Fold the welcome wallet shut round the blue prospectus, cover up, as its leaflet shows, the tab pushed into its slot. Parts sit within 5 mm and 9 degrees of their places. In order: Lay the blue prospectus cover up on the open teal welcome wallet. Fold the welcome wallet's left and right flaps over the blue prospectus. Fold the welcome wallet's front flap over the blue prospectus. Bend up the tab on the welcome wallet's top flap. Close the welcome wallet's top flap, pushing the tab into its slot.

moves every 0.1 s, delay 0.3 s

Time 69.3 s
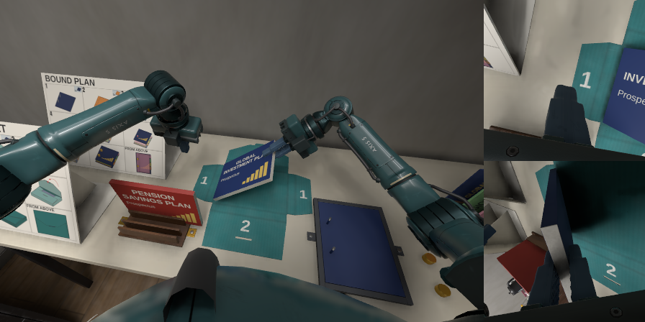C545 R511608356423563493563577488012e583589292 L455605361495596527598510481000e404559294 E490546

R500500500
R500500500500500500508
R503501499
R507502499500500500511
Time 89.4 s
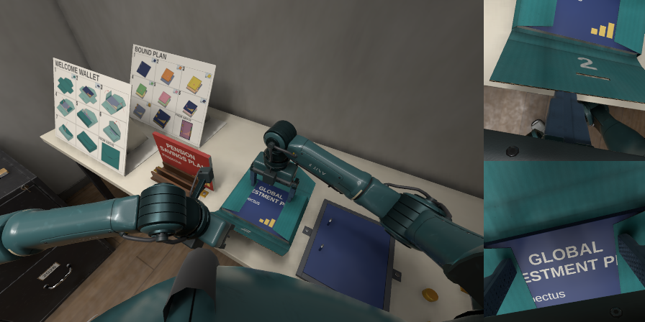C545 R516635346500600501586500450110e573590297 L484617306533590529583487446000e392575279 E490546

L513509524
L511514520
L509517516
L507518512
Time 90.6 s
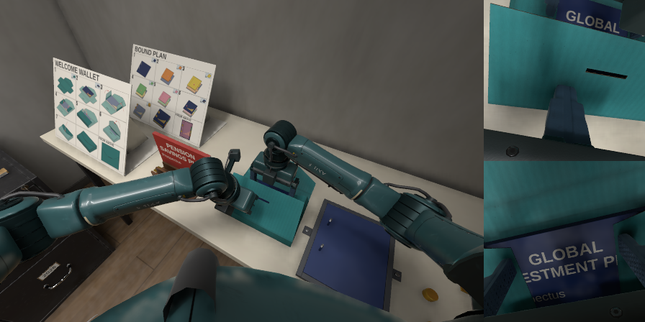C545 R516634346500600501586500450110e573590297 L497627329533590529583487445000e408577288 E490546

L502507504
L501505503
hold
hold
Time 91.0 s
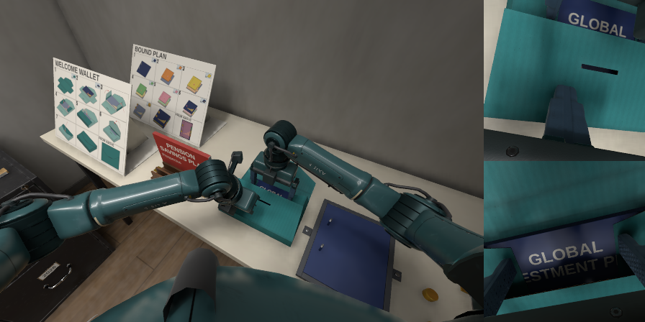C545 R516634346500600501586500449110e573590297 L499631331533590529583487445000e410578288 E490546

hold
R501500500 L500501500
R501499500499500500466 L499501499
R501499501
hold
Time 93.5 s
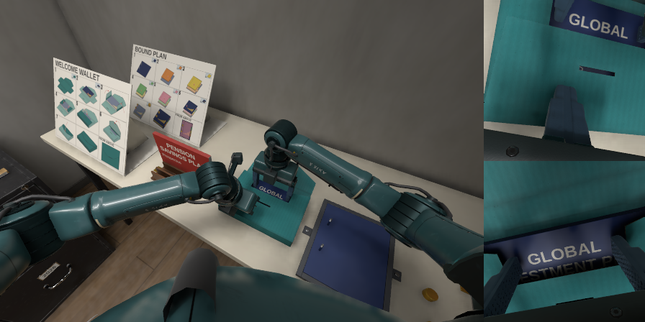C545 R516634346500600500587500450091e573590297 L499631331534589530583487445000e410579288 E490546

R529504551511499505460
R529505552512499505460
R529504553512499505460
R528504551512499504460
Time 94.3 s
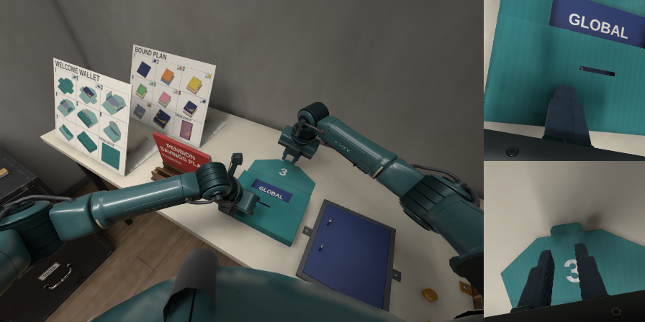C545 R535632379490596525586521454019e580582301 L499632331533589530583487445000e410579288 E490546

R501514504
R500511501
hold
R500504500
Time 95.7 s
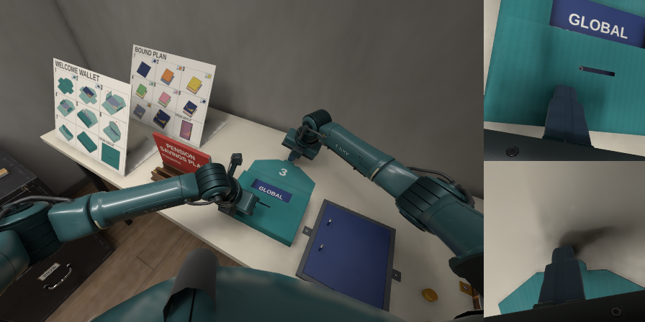C545 R538638385489594531586525456000e579583301 L499632331534589530583487445000e410579287 E490546

hold
R501499502
R502501504498500501500
R503502506496500503500
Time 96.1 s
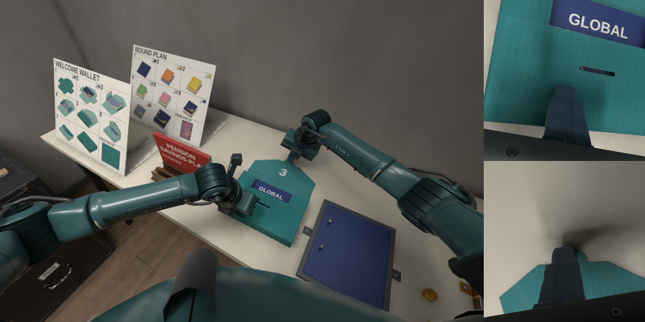C545 R537637383488595530586525456000e580583300 L499632331534589530583487445000e410579288 E490546

R503504506492500505500
R502505505490500506500
R500506503490500505500
R500506501492500504500
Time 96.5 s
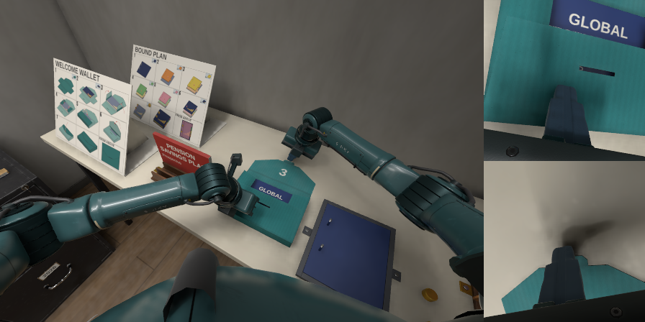C545 R538637384487595529586525456000e578582301 L499632331534589530583487445000e410579288 E490546

R500504499
R499503498
R498503496
R497503495
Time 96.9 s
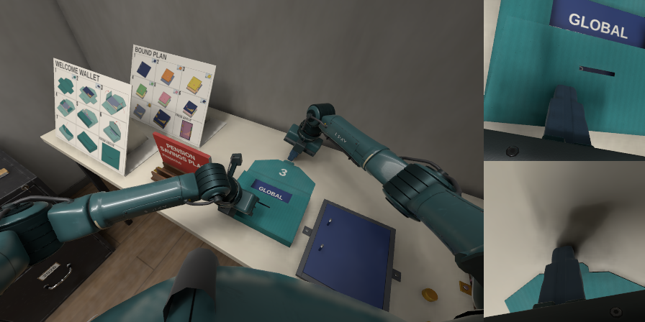C545 R539638386479597515584526452000e573579306 L499632331534589530583487445000e410579288 E490546

R497501495
R498500496
R497498496500499500500
R496497496501499500500
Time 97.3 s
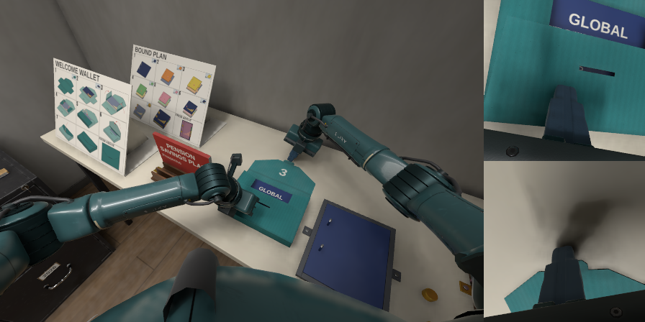C545 R538638385479597515584526452000e573579305 L498632331534589530583487445000e410579287 E490546

R495498494502500499500
R494499493502500499500
R494501492501500499500
R493504491
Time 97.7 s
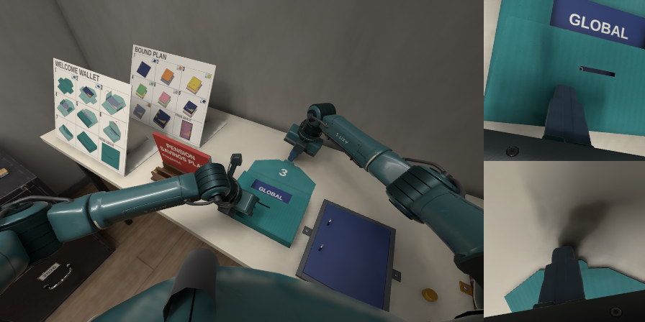C545 R538637384480597516584526452000e575580304 L498632330534589530583487445000e409579287 E490546

R494507491497500501500
R495508493496499502500
R497508497495500503500
R498506499496500503500
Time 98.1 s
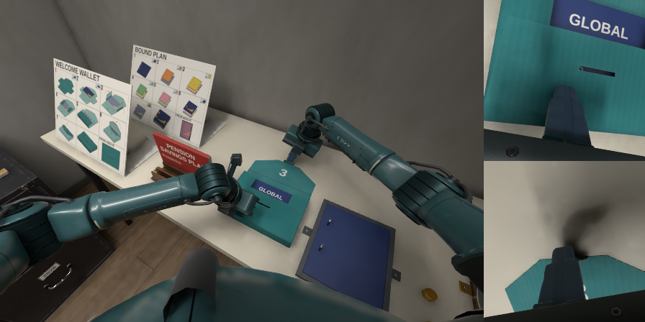C545 R537636382482596519584526453000e578581303 L498632331534589530583487445000e410579288 E490546

hold
hold
R500500501
R500497502
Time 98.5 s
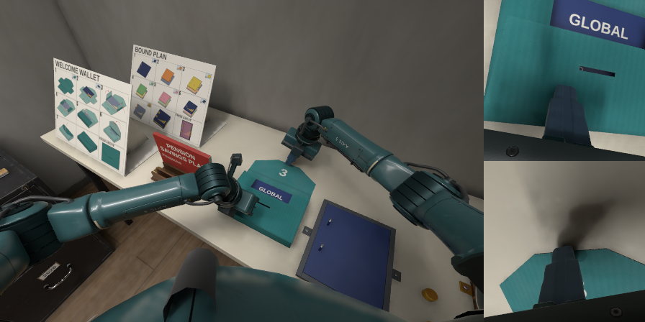C545 R535638380478597514584526452000e576581303 L498632331534589530583487445000e409579288 E490546

R502494504
R504492507
R506494510
R505497511499500499500
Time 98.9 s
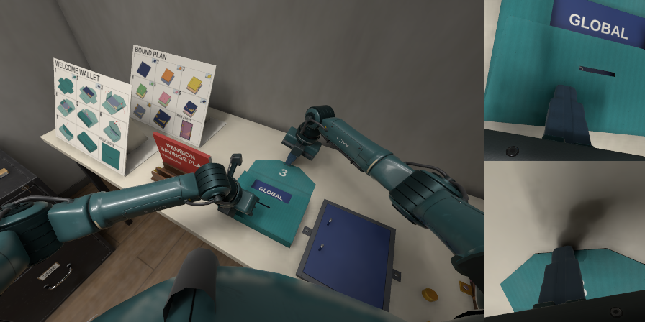C545 R535637380478597513584526452000e576581303 L498632331534589530583487445000e410579287 E490546

R505500507498497494500
R505501502498493488500
R512504495498491485500
R518508490498492484500
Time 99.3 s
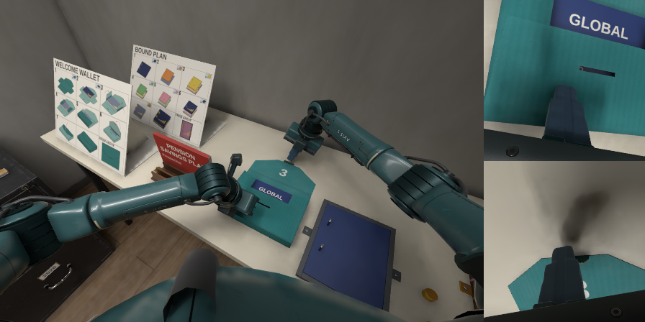C545 R537635383478597513584525452000e575579305 L498632331534589530583487445000e409579288 E490546

R519509490498493484500
R513509492499493485500
R506508496499495490500
R502508498
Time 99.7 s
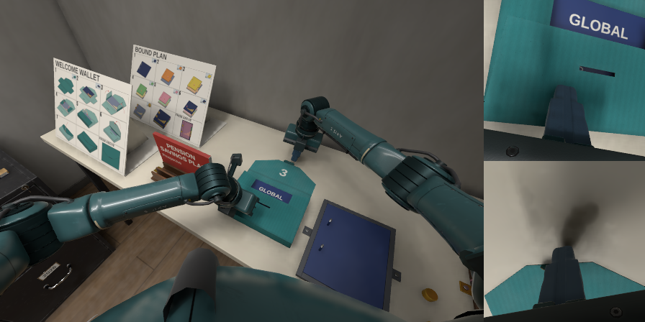C545 R541635382493599509591510459000e573576308 L499632331534589530583487445000e410579287 E490546

R500505500
hold
hold
R500504497
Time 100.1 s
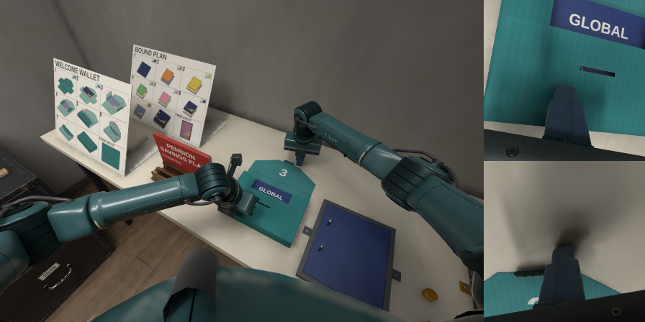C545 R546639379510599508594493467000e572576308 L499632331534589530583487445000e410579288 E490546

R500503494
R499503492
R498502493
R498501495
R498499497500500501500
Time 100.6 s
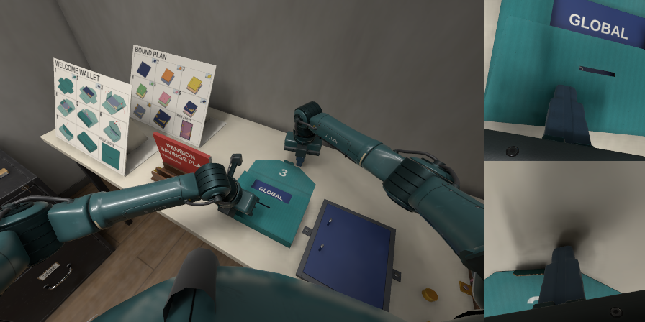C545 R546638379510599508594493467000e573577307 L499632331534589530583487445000e410579287 E490546

R498497498502499508500
R498496499504498515500
R498495499505498519500
R498495500505498519500
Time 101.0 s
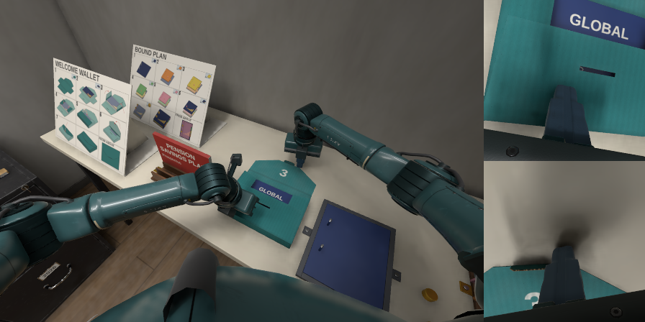C545 R545638377510599508594493466000e575577306 L498632330534589530583487445000e409579287 E490546

R498495499504501519500
R498495499502504518500
R498494498496508515500
R498494497489510511500
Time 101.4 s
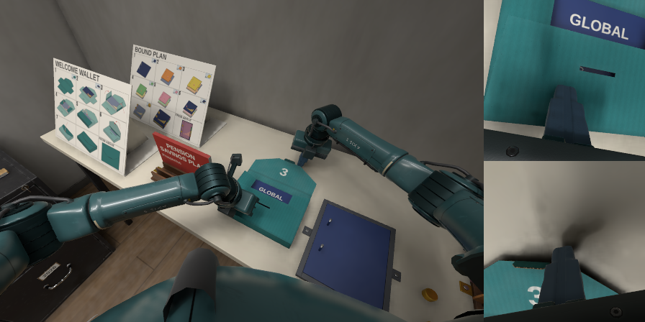C545 R545636377487598516594517469000e584579300 L498632330534589530583487445000e409579287 E490546

R498495496485510509500
R497495495483508509500
R495491494483504509500
R492486491483501508500
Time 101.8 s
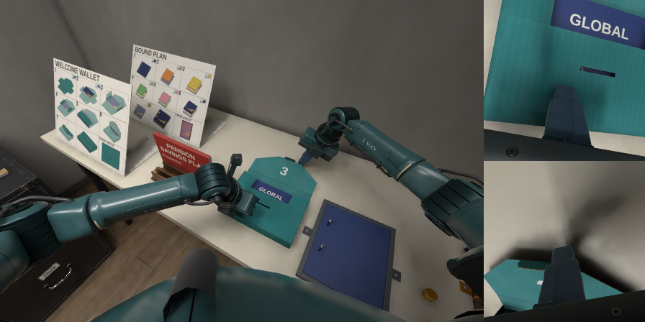C545 R545634376469594514584534459000e587580297 L498632330534589530583487445000e409579288 E490546

R489479487485499507500
R488473484488499506500
R486471480493500503500e506502496
R485473477
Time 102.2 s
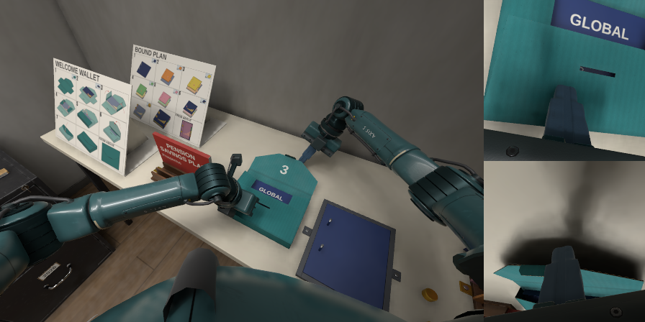C545 R544630374459591496577533445000e582577303 L498632330534589530583487445000e409579287 E490546

R484477474500500500500
R484482472501500500500
R482487470501500499500
R481493468501500499500
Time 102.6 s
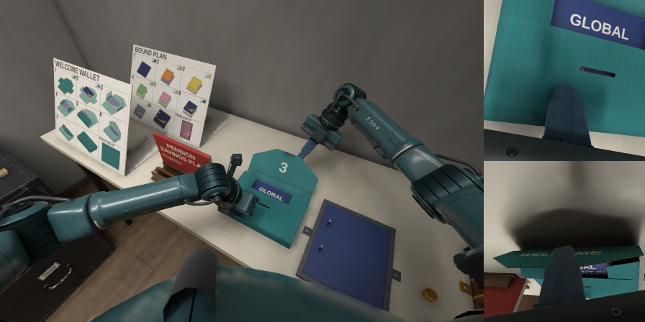C545 R540620367455588486576530442000e584577302 L498632330534589530583487445000e410579288 E490546

R481499468
R482504469500499500500
R483510471501499499500
R483516474503499497500
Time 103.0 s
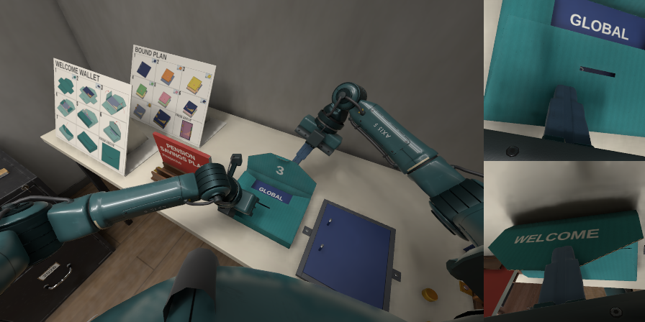C545 R531612353456589488576530442000e591579295 L498632330534589530583487445000e410579288 E490546

R488523485507500494500
R493527497511499490500
R497525506512499488500
R499520509512499489500
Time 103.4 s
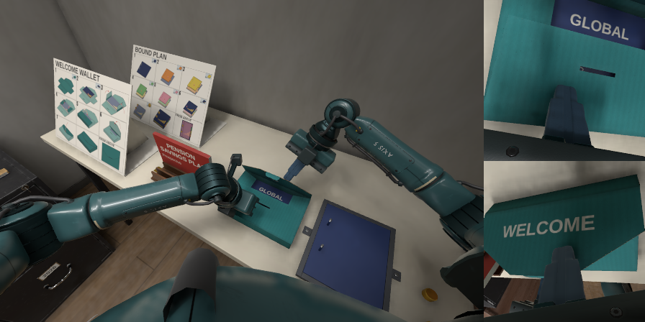C545 R524616341458590490577530444000e594583290 L498632330534589530583487445000e410579288 E490546

R499514507508500493500
R498510501504500496500
R498508499
R498507498
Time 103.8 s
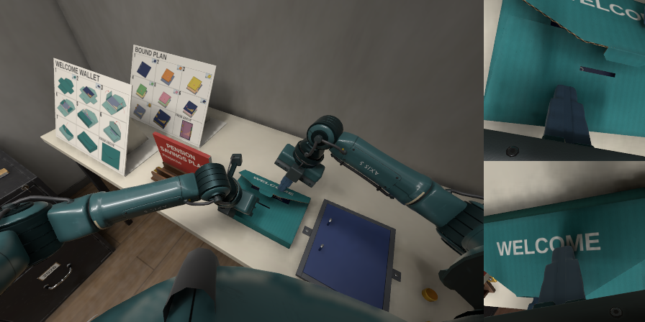C545 R522625341472596505582527449000e592585289 L498632330534589530583487445000e410579288 E490546

R498505498
hold
hold
hold
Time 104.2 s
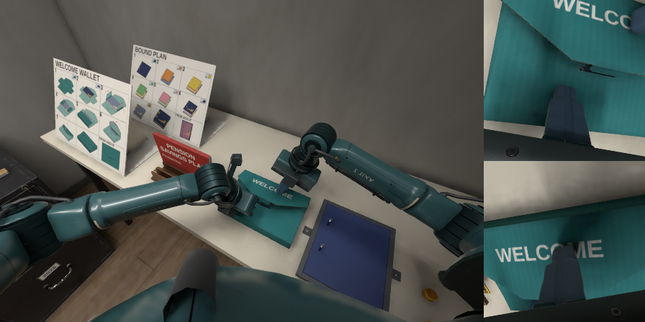C545 R521628341475597509583526450000e592586288 L498632330534589530583487445000e410579288 E490546

R501501502
R502501504
R503501506
R503501506
R502501504
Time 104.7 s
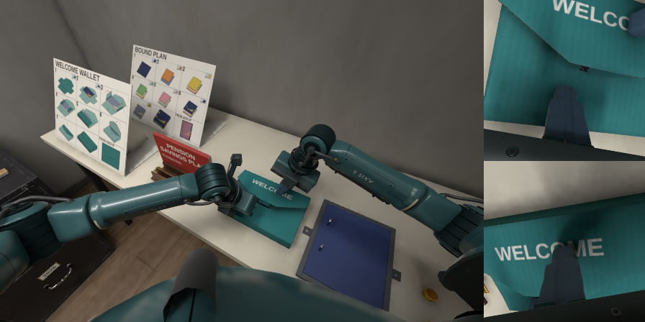C545 R521629341475596509583526450000e592586288 L498632330534589530583487445000e409579288 E490546

hold
hold
hold
R500502500
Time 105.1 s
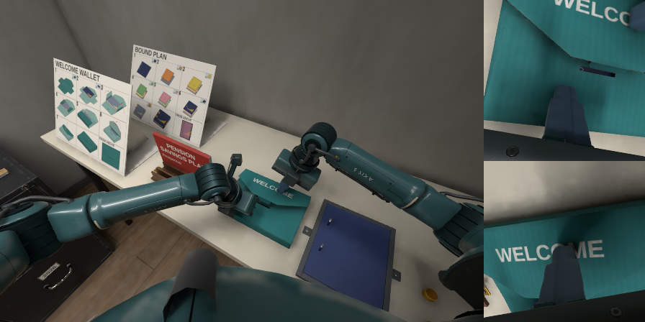C545 R522628342475596508583526450000e592586289 L498632331534589530583487445000e410579288 E490546

R499502499
R499503499
R499504499
R500505500
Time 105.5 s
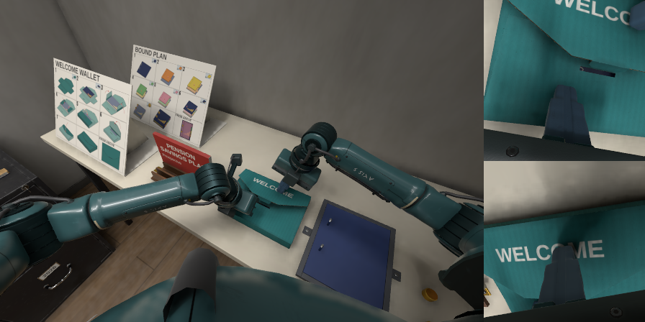C545 R522628342475596509583526450000e592586289 L498632330534589530583487445000e410579288 E490546

R500505501
R501504501
R500504501
R500504500
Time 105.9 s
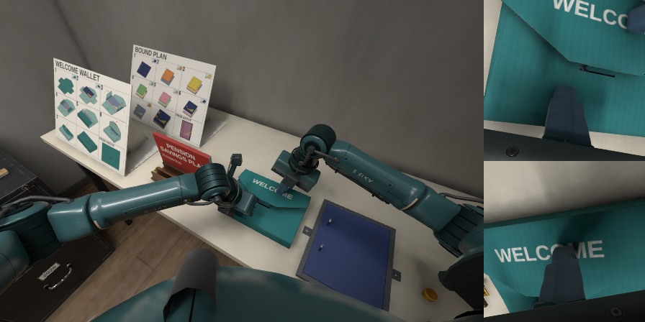C545 R521629342475596508583526450000e592586288 L498632330534589530583487445000e410579288 E490546

R499504500
R499503499
R499503499
R499504499
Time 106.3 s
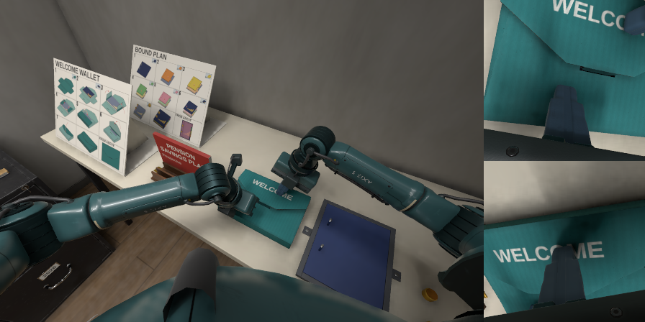C545 R521631342475596508583526450000e591587288 L498632330534589530583487445000e410579288 E490546

hold
R500504500
hold
R500504500
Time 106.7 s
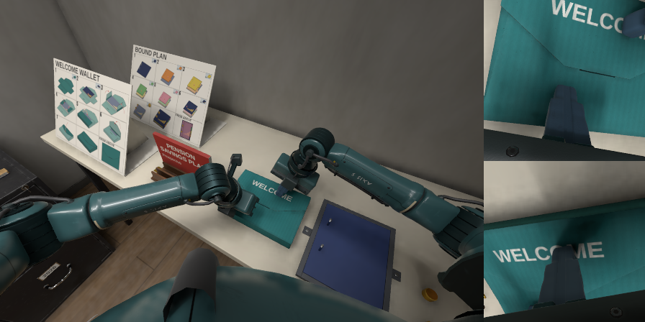C545 R521631341475596509583526450000e591587288 L498632331534589530583487445000e410579288 E490546

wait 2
R500498500 L499503499
R500492500 L499497499
R501483500 L499487498
R504476498500500500525 L498477497500500500525
R512470495 L494470492
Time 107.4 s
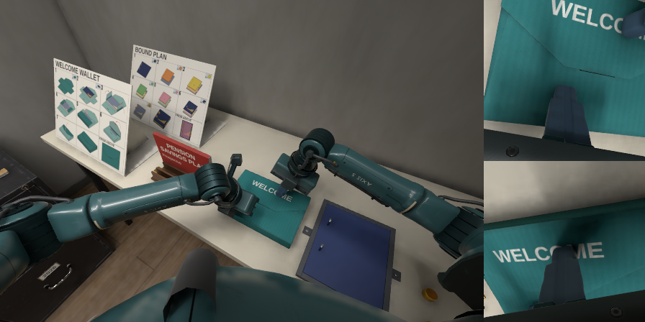C545 R521631341475596509583526450000e591587287 L498631330534589530583487445000e409579287 E490546

R519468491500500500540 L490468487500501500540
R523471490500500500540 L487472485500500500540
R523478489500500500534 L485478486500500500532
R522482490 L484482488
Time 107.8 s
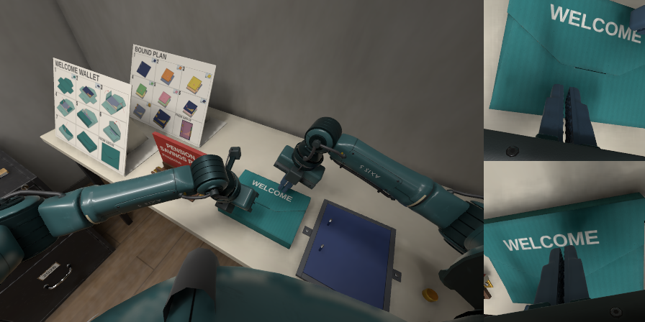C545 R523622340475597508583525450007e594584288 L497624328533590529583487445009e407576288 E490546

R522483490500500500535 L483483488500500500534e482488496
R523484490 L480485489
R524486489 L477486490
R524487489 L475486491
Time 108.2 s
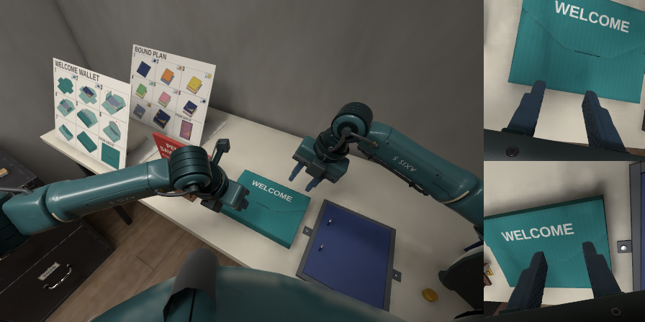C545 R533612335475596509583526450043e603577284 L491613323533589530583487445045e400572287 E490546

R522488490 L477488491
R514492494 L485493494
hold
R501500500
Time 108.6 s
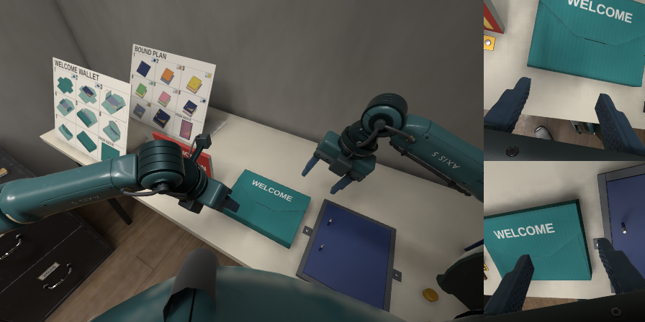C545 R541606331475596509583526450069e611570277 L483607319533589530583487445070e391567283 E490546

hold
hold
hold
hold
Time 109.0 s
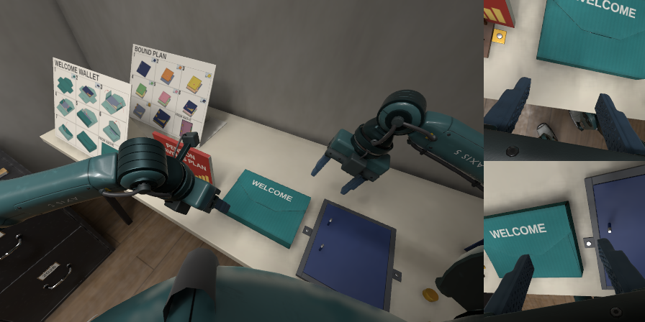C545 R546603329475596509583526450069e614566275 L478605317533589530583487445070e388566281 E490546

hold
hold
hold
hold
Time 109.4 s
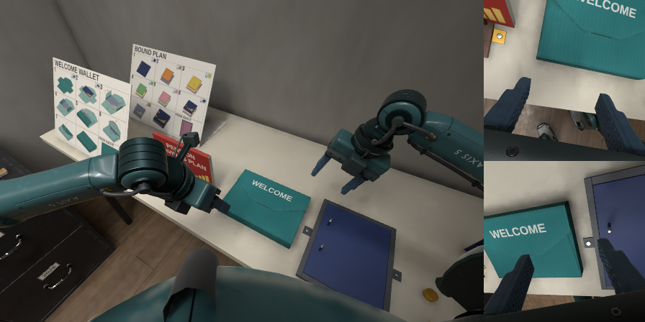C545 R546603329475596509583526450069e614566275 L478605317533590530583487445070e388566281 E490546

hold
hold
hold
hold
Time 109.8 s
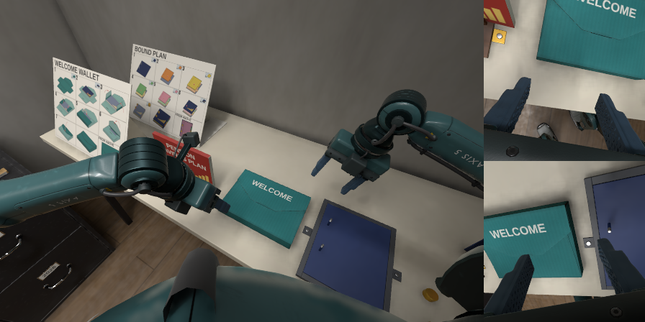C545 R546603329475596509583526450069e614566275 L478605317533590530583487445070e388566281 E490546

done
